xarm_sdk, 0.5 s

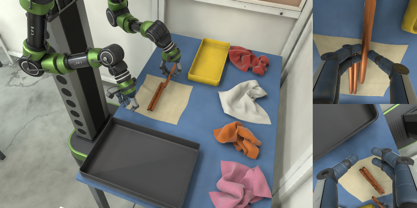R 316 -223 97, 0 0 -100, -90 44 0, 25, tips 0 -21 145, 12 21 147, -12 21 147. L 399 73 58, 1 1 -100, 100 3 1, 9, tips 0 13 144, 12 -13 146, -12 -13 146. Base. Camera 672 -813 892, -24 61 -75, 93 37 0
right.set_servo_cartesian([316.1, -223.3, 97.2, 179.8, 0.1, -115.8])
right.set_gripper_position(168)
right.move_thumb(0.0, -21.4, 145.4)
right.move_index(11.5, 20.6, 146.5)
right.move_middle(-11.5, 20.7, 146.5)
left.set_servo_cartesian([399.2, 72.6, 57.9, 179.4, -0.4, 91.7])
left.set_gripper_position(61)
left.move_thumb(0.0, 13.1, 144.2)
left.move_index(11.5, -13.1, 146.0)
left.move_middle(-11.5, -13.1, 145.9)
base.move(0.0, 0.0, 0.0)

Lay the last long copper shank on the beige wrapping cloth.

right.set_servo_cartesian([315.9, -223.2, 97.3, 179.7, 0.1, -115.8])
right.set_gripper_position(169)
right.move_thumb(0.0, -21.3, 145.4)
right.move_index(11.5, 21.2, 147.0)
right.move_middle(-11.5, 21.0, 147.0)
left.set_servo_cartesian([385.7, -0.8, 56.4, 179.7, -0.5, 90.9])
left.set_gripper_position(0)
left.move_thumb(0.0, -5.1, 135.2)
left.move_index(11.5, 3.8, 138.2)
left.move_middle(-11.5, 3.6, 138.1)
base.move(-0.1, -0.1, 0.0)
